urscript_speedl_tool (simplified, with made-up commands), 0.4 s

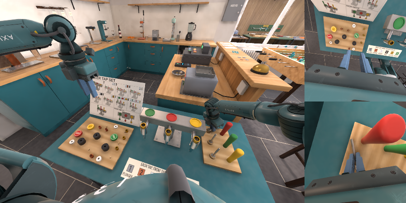R 392 558 388, 34 94 -8, 25 -17 -95, 7. L -247 236 334, 0 100 -1, 93 -1 -36, 28. Base. Head 11 40. Camera 590, 0 64 77, 100 0 0

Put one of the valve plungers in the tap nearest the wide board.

right: speedl(in_tool([0.010, 0.006, -0.032, 0.00, 0.00, 0.00]), a=5)
right: rq_move(255)
left: speedl(in_tool([0.000, 0.000, 0.000, 0.00, 0.00, 0.00]), a=5)
left: rq_move(189)
set_base([0.000, 0.000, 0.000])
set_head([0.00, 0.00])
